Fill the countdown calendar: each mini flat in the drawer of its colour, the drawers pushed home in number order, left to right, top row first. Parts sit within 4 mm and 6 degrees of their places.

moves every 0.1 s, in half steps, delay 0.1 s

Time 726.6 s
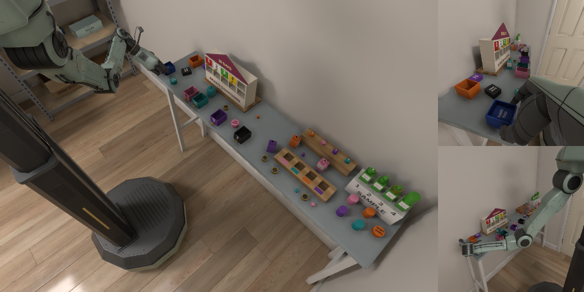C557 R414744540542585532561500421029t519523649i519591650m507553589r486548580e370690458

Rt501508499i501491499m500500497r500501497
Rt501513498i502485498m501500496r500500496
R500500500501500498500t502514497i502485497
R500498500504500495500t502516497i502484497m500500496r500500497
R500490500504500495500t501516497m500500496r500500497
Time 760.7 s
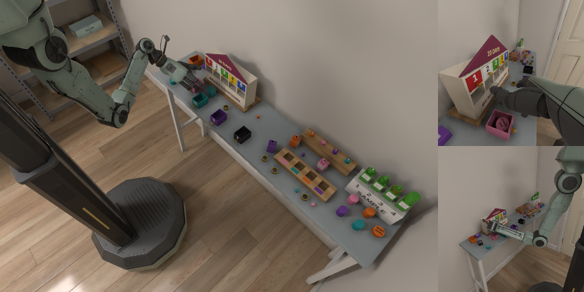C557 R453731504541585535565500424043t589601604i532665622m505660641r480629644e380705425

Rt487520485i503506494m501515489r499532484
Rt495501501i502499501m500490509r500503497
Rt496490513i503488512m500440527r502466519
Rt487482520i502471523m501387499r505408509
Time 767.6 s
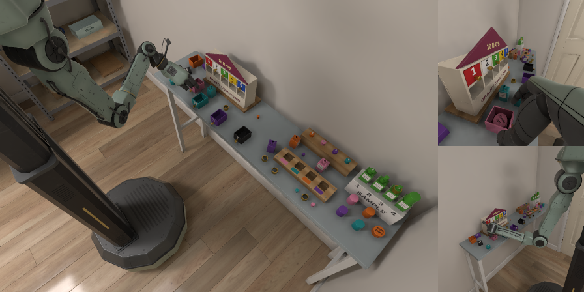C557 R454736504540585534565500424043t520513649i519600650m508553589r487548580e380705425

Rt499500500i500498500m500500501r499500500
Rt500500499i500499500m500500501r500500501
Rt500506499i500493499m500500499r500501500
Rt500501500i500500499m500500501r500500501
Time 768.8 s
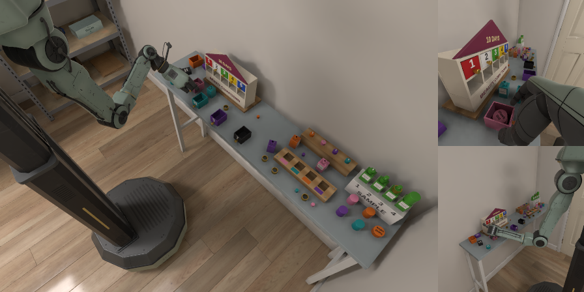C557 R454742504540585534564500424038t519517649i520596650m508553589r486548580e380705425

hold
hold
R501500498t500501500
Rt500505500i500496500
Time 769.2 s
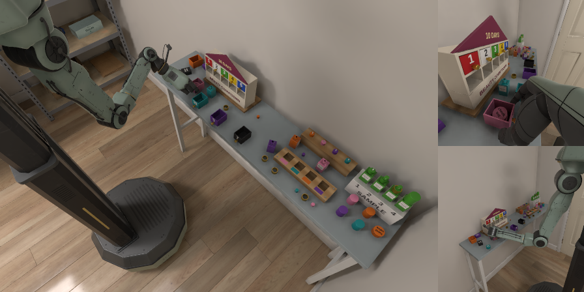C557 R453744504540585534565500424038t519517649i520596650m508553589r486548580e380705424

Rt500506500i500495500
Ri500495500
Rt500504500i500495500
Rt500504500i500495500
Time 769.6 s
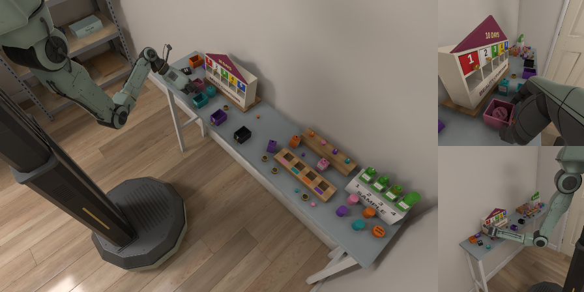C557 R454744504540585534565500424030t519522649i520591650m508552589r486548580e380705424

Rt500504500i500499500
Ri500496499r500500499
Rt501508498i501490498m500500497r500500497
Rt502514497i502484497m500500496r500500496
hold
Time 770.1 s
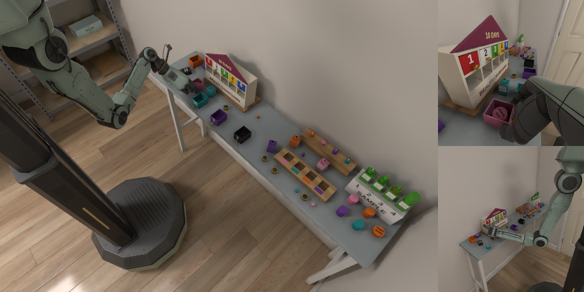C557 R454744504540585534565500424027t519524649i520588650m508553587r486548577e380705424

R500498500501498498500t501515497i502485497m500500496r500500496
R500496500504498495500m500500496
R498492499504500495500m500500496r500500497
R500484500m500500496r500501497
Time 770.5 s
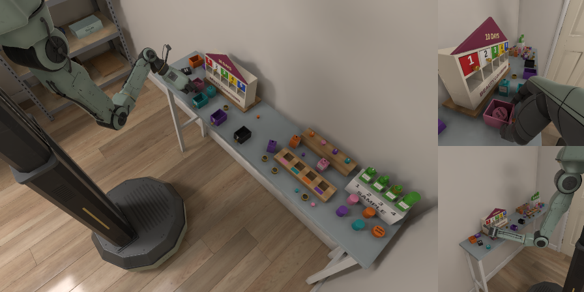C557 R453743504542583536565500424026t519525648i520588650m508553582r486548573e379705423

R503470500
R508456499m500500496r500501497
R518446500
R530442499500502500500m500501497r500501497
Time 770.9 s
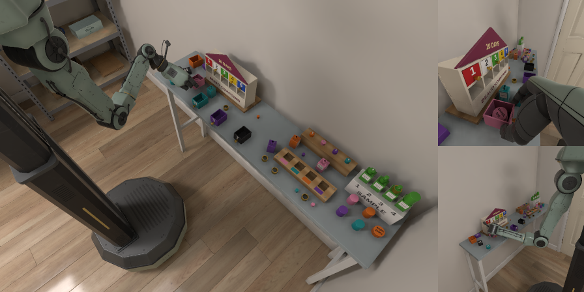C557 R455736504542583536565500424026t519525648i520588650m508553578r486549570e380705424

R530448499
R523456501
R516472503r500502499
R513488506500500500500
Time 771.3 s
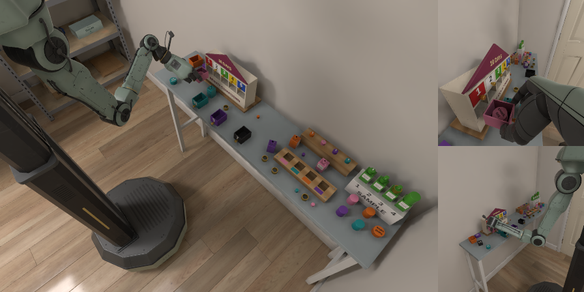C557 R461725504542583536564500423027t519525648i520588649m508554576r486551568e383704428

R508496506
hold
R500500500
hold
hold
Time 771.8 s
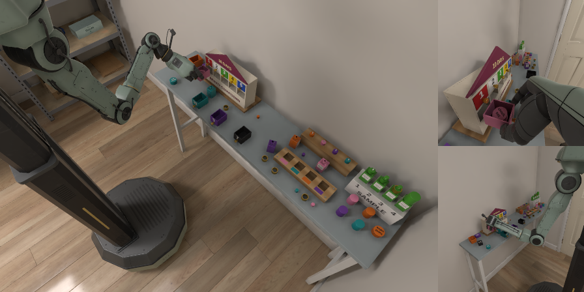C557 R462724504542583536564500424027t519525648i520588649m508554576r486552567e384703429

hold
hold
R506502502501500498500
R511504506
R515502510501500498500
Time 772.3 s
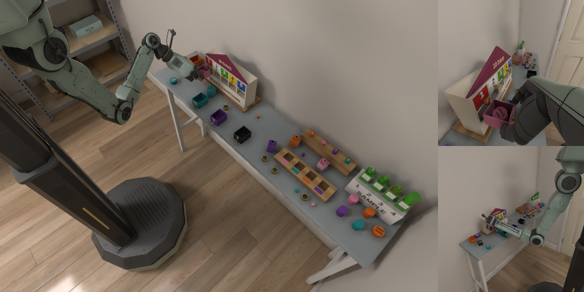C557 R463725505543583536564500424027t519525648i520588649m508554576r486552567e384703429

R515500513
R512500510
R509500508
hold
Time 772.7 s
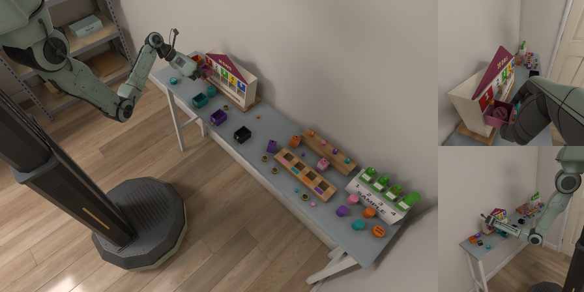C557 R466725507543583536564500424027t519525648i520588649m508554576r486552567e385702431

hold
hold
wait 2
R508500506
R515498513
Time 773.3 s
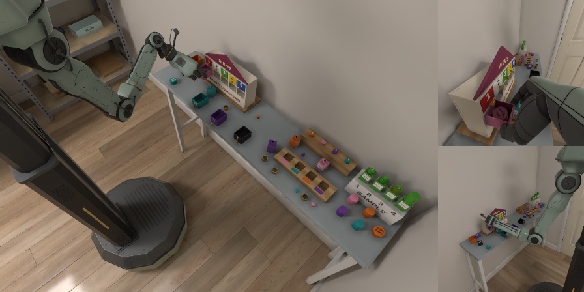C557 R466725507543583536564500424027t519525648i520588649m508554576r486552567e386702432

R522498518
R523498522499500502500
R519498518
R511496512
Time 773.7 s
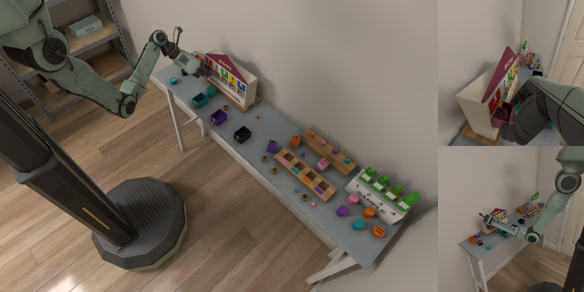C557 R470725511543583536564500423027t519525648i520588649m508554576r486552567e388700436

R505498504
hold
hold
R500500500t500511498i501489498
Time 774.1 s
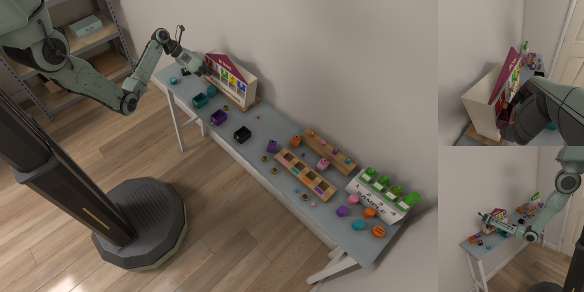C557 R472725513542583536564500424027t519525648i520588649m508554576r486552567e389699438

R502500501t500504500i500496500
Rt500499500i500501500
hold
Ri500501500
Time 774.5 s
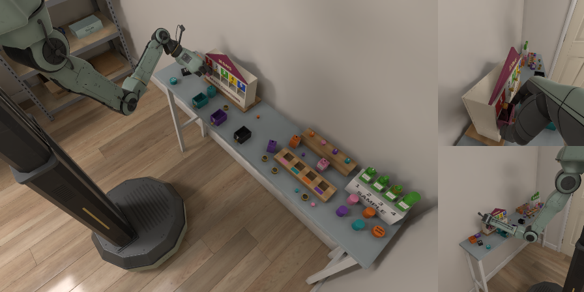C557 R472725513542583536564500424029t519523649i520590650m508554576r486552567e390699438

R498500499t500499500
R492500494t500497500i500503500
R484498484t500493500i500506500m500499504r500498503
R479496475504502495500m500499508r500497507
R479496469506504492500t501497500i500502500m500498509r500497508
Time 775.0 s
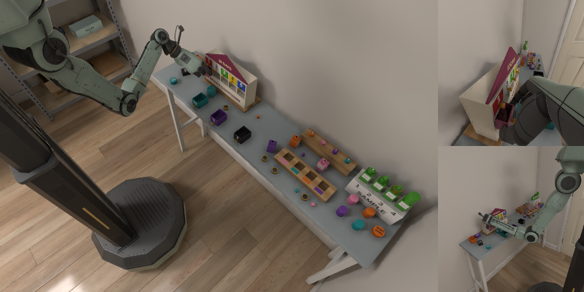C557 R470725511542583536564500423034t519520649i520593650m508553577r486552568e389700436

R489500473510504488500m500500507r500498508
R501502477513504485500m500500506r500499506
R507504479512506482500m500501504
R508504481512506482500
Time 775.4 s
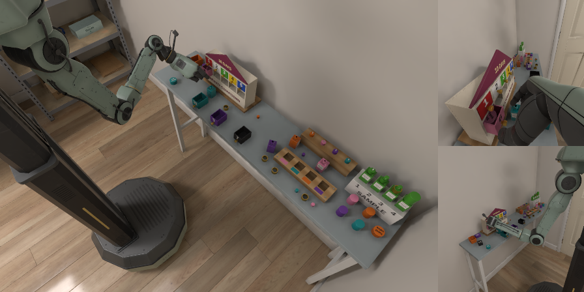C557 R468724506550576540562500422038t520517649i520595650m508552587r486548578e384703428

R508504481513504485500
R507504482513504485500
R506504484511506483500
R507502485510504485500
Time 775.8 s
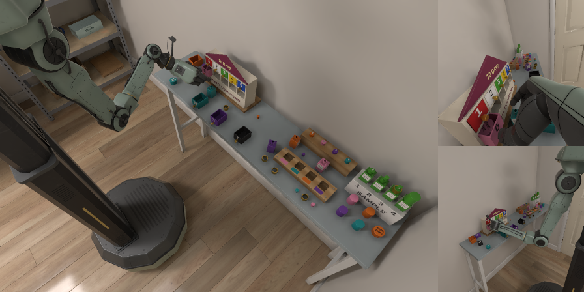C557 R470724502561565545559500420038t520517649i520595650m508553589r486548579e381705421

R508504491507502488500
R509504495506502492500
R512502505504502495500
R514500509
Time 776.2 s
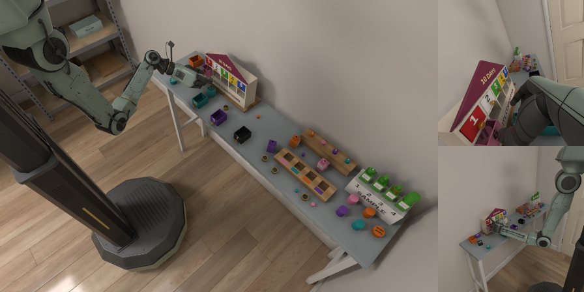C557 R472725500567557548558500418038t520517649i520595650m508553589r486548579e380706418

R515500513
R514500511
R512500510
R512500510
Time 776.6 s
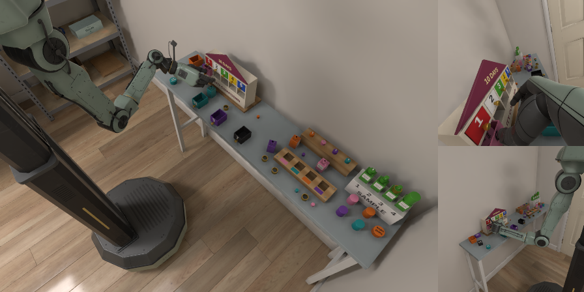C557 R476725502568556547557500418038t520517649i520595650m508553589r486548579e381706421

R512500510
R511500509
R508502506
R506500505
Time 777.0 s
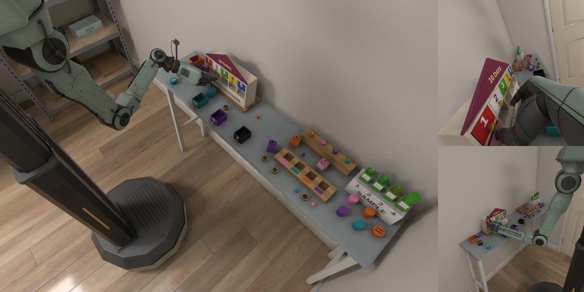C557 R478725504568556547557500418038t520517649i520595650m508553589r486548579e383705424

hold
hold
hold
R491498495t500503500i500497500
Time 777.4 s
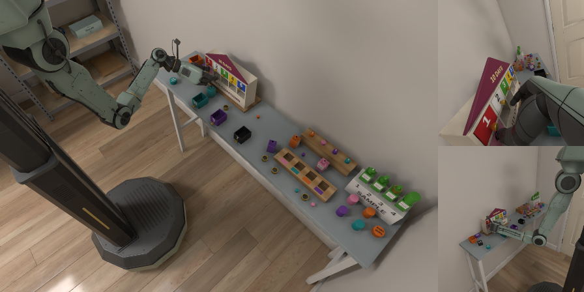C557 R479725505568556547557500418038t520517649i520595650m508553589r486548579e383705424

R481496492499502502500t500502500i500498500
R466498500496504505500t500507500i501493500m500500498r500501499
R451506519494508511500t500502500i500498500m500500501r500500501
R445516545490512515500t500503500i500497500m500500501r501500500
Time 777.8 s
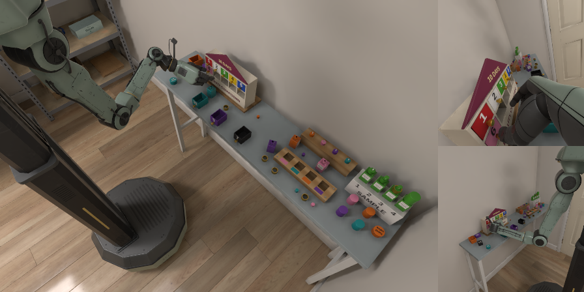C557 R473725504568558545555500417031t520521649i520591650m508553588r486549579e382705424

R444526571488514518500t499499500i499501500r500500501
R441528578488514521500
R433524575488514524500t500499500
R427518570490516525500
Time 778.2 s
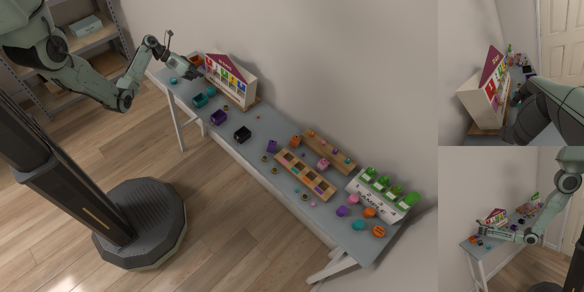C557 R460731518563570533546500411031t519521649i519591650m508553590r486548580e384699440

R427512567491516524500
R429504561491514524500
R437498552492512522500
R450500539495508519500
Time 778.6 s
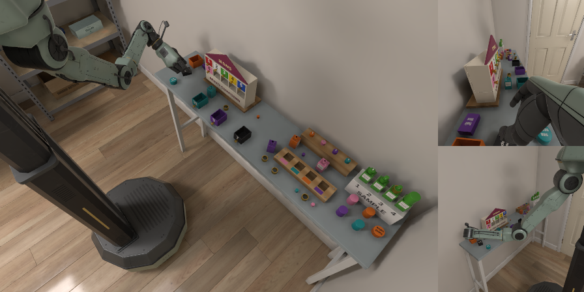C557 R444733531554582520535500406032t520521649i519591650m508553590r486548580e383687461

R461510528496506515500
R479516513498504509500
R493514505
R499508502
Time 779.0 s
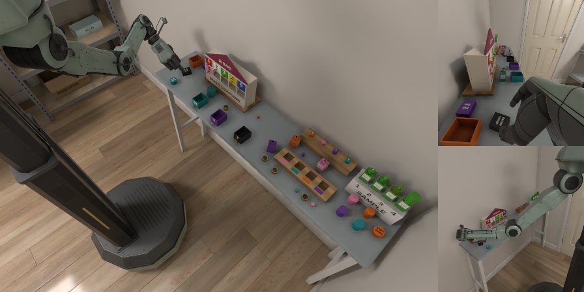C557 R437736536548586516531500405032t520521649i519591650m508553590r486548580e383679471

R500502500
hold
hold
hold
R509506502
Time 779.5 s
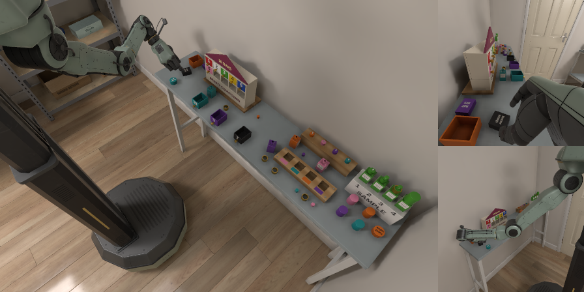C557 R437736536548586516531500405032t520521649i519591650m508553590r486548580e383679471

R516512506
R525522508
R529530509
R519532505
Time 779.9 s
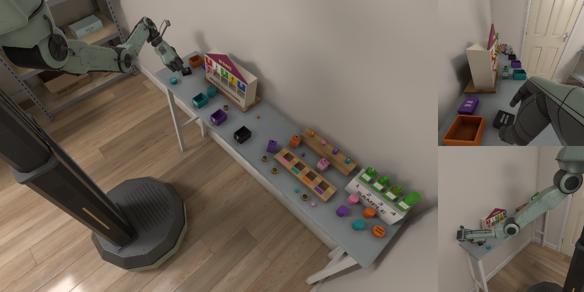C557 R442741538548586516531500405032t520521649i519591650m508553590r486548580e386674475

R506530502
R500522500
R500512500
hold
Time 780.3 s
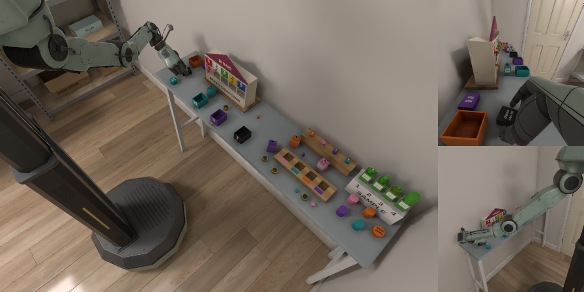C557 R442746538548586516531500405032t520521649i519591650m508553590r486548580e386672477

R500502500
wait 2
Rt500502500i500498500
Rt500505500i500495500
hold
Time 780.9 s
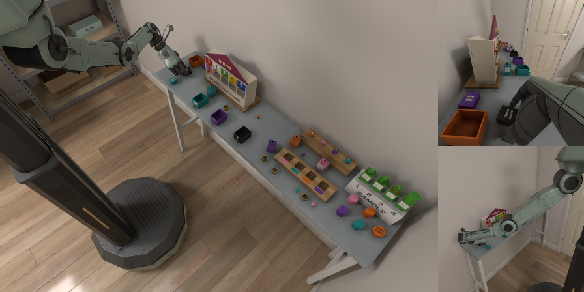C557 R442746538548586516531500405029t520523649i519589650m508553590r486548580e386671477

Rt500505500i500495500
Rt500504500i501495500
Rt500504500i501495500
Rt500504500i501495500
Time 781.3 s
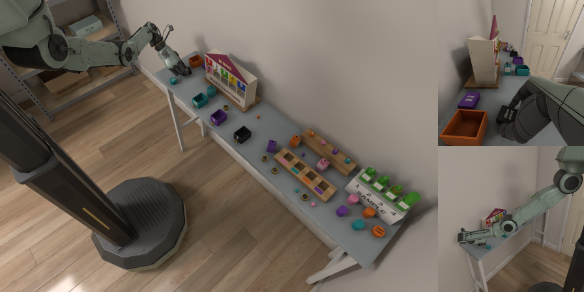C557 R442746538548586516531500405022t520527649i520584650m508553590r486548580e386671477

Rt500501500i500499500
Rt500504499i500496499m500500499r500500499
Rt500508498i500492498m500499496r500500496
R500498500t501510498i501490498
R500488500m500500496r500500496
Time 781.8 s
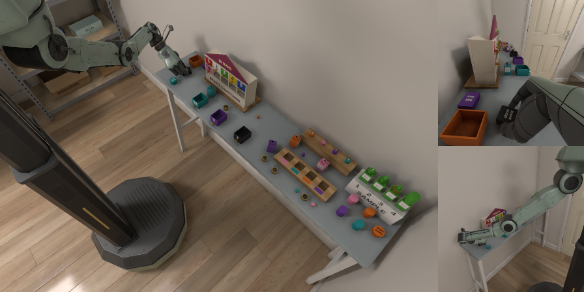C557 R442746538548586516531500405019t520529648i520583650m508552587r486549577e386671477

R503476497t501510498i502490498m500500496r500500497
R509470486i501490498m500500496r500500497
R516468474500498500500m500500496r500501497
R521470468500496500500m500500496r500501497
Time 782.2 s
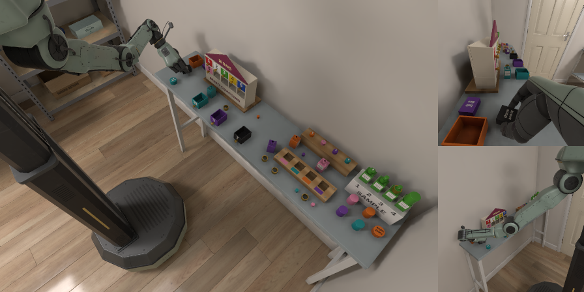C557 R443741536547587516532500405019t520529648i520582650m508552582r486549573e386675474

R529470459500496500500
R535472448498496499500m500500496r500501497
R540474439498494499500
R547474427498492499500
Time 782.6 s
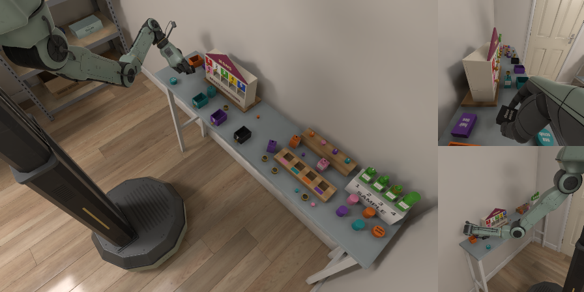C557 R450735527546587518535500406019t520529648i520582650m508552578r486550570e387685462

R554472415500492497500m500502499r500501498
R558474408500492497500
R559476406498492499500
R561480407498492499500
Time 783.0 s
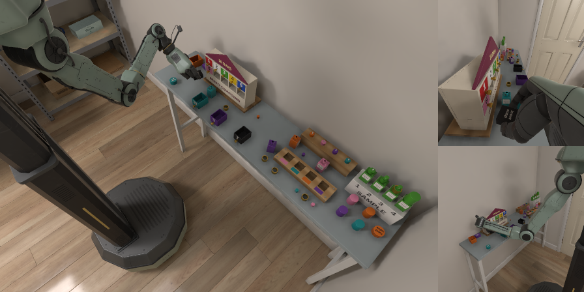C557 R463728506545587521542500409020t520529648i520582650m508554576r486551567e389697442

R561486407498492499500
R559492406498492499500
R558496405500492497500
R558500405500492497500
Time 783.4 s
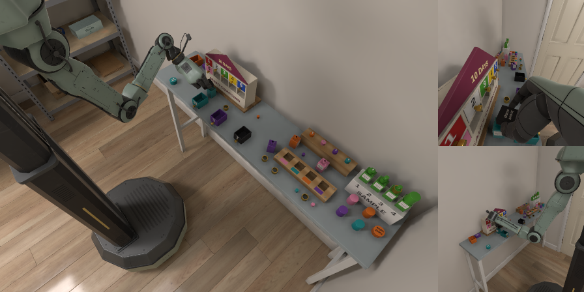C557 R475726488543587524548500412020t520529648i520582650m508554576r486551567e389702431

R558504405500492500500
R558506405500494500500
R556506404498494499500
R556506404498492499500
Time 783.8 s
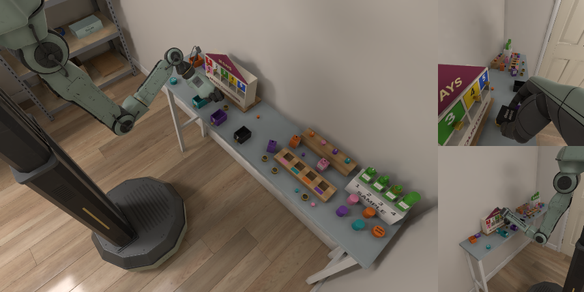C557 R489727464541587527554500416020t520529648i520582650m508554576r486551567e388706415

R556506404500492497500
R556504404500492497500
R555504402501490498500
R554502407501492498500
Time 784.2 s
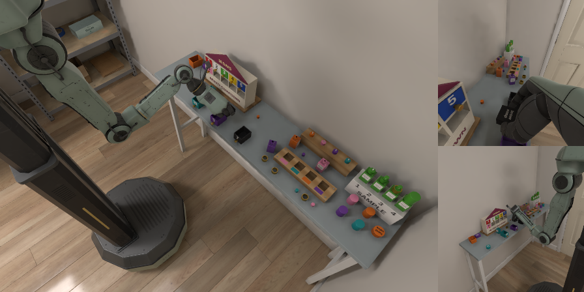C557 R500727446540587530559500419020t520529648i520582650m508554576r486551567e386707409

R550506411498492499500
R543512426498494499500
R533518444501496498500
R521520465
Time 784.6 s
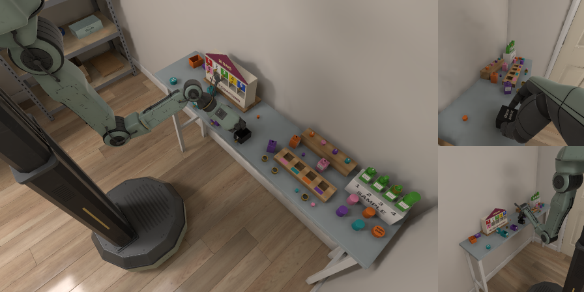C557 R509729428538587532564501423020t520529648i520582650m508554576r486551567e387707405

R508518484498500499500
R503512497
hold
hold
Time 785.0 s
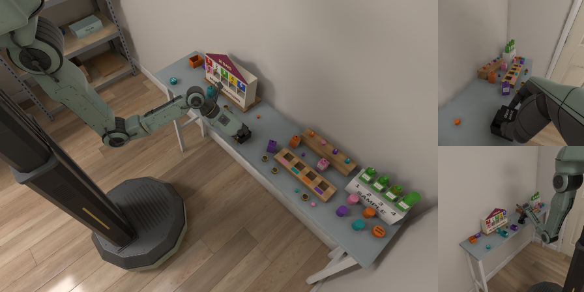C557 R511732425538587532565500424020t520529648i520582650m508554576r486551567e387707404

hold
hold
R504504501
R507508504
R509510505
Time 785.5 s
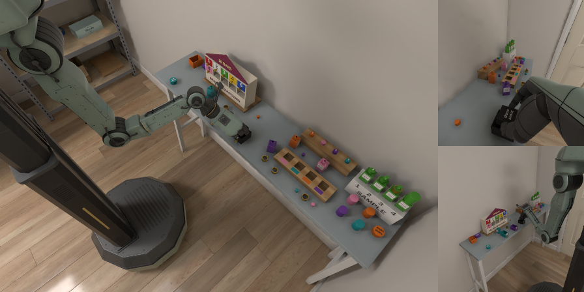C557 R512733425538587532564500424020t520529648i520582650m508554576r486551567e388707404

R509508505500498500500
R506506502
R502508501
R500514500
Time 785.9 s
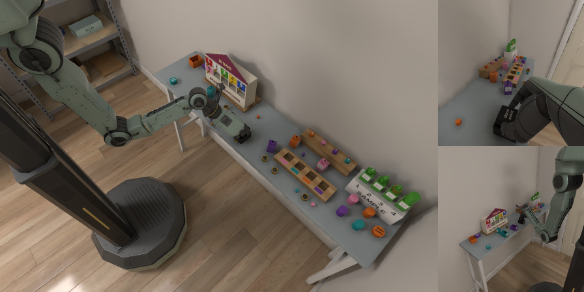C557 R514735426538587533565500424020t520529648i520582650m508554576r486551567e389707405

R500516500
R500514500
R500510500
hold
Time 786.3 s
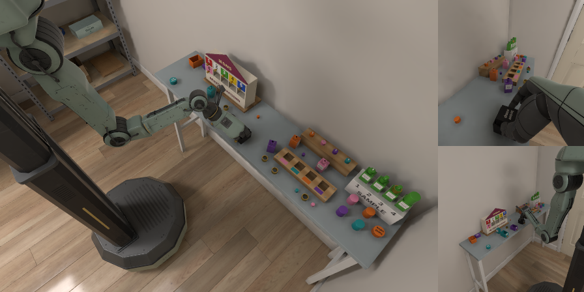C557 R514738426538587533565500424020t520529648i520582650m508554576r486551567e388707404

Rt500509498
hold
hold
Rt500505499i501495499
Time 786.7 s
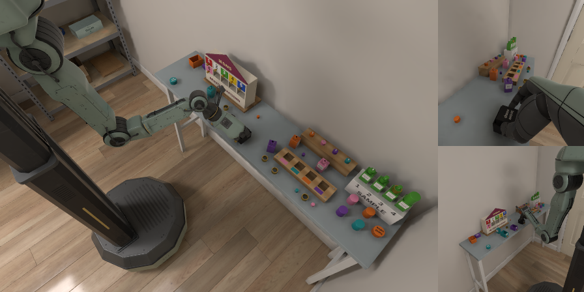C557 R514738426538587533565500424020t519529648i520582650m508554576r486551567e388707404

R500502500t501500500i500501500
hold
Rt501499500
Rt500499500i500501500
Rt500498500
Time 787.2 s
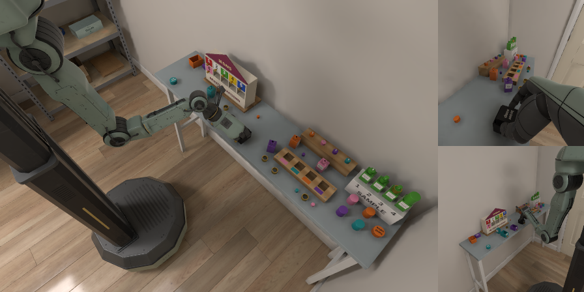C557 R514738426538587533565500424022t520528648i520584650m508554576r486551567e388707404

R498492499t500495500i500505500m500500501r500500501
R494486495t500492500i500508500m500499506r500498506
R482488488503502497500t500491500i500510500m500498509r500499506
R474494481504502495500m500498509r500499506
